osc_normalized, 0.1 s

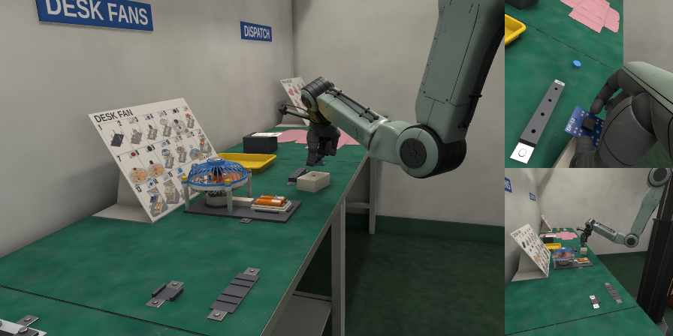R 456 -391 855, 15 -5 -99, -11 -99 3, 22, tips 22 27 129, 23 84 130, 8 53 78, -14 50 70. Base. Camera 180 750 1156, 38 -89 -25, -92 -38 -6

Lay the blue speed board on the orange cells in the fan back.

[0.023, 0.135, 0.013, -0.003, -0.002, 0.019, 0.88, 0.000, 0.000, 0.000, 0.000, 0.000, 0.000, 0.000, 0.000, 0.000, 0.000, 0.000, 0.000, 0.000, 0.000, 0.000]
